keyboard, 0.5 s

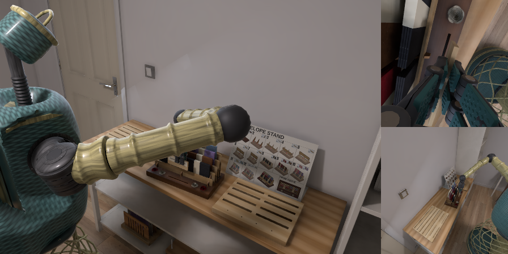R -27 803 1206, -4 100 1, -50 -1 -87, 5. Base. Camera 1744, 1 45 89, 100 -3 0

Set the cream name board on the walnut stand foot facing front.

> a1 f53 q1 x5
